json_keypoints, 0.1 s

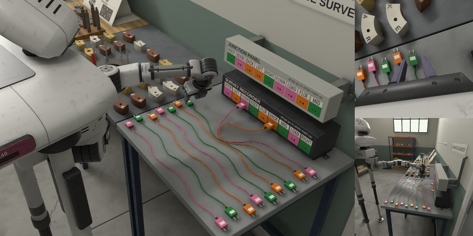R 828 176 40, 13 49 -86, 97 -25 0, 38. Base. Camera -122 -757 941, 54 58 -60, 73 -68 0
{"arm": {"points": [813.0, 117.2, 143.5, 800.3, 182.9, 39.8, 856.4, 168.6, 40.0]}, "base": [0.0, 0.0, 0.000]}

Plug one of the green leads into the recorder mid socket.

{"arm": {"points": [813.7, 119.3, 126.4, 801.1, 185.1, 22.8, 857.1, 170.8, 23.0]}, "base": [-0.1, 0.0, 0.000]}
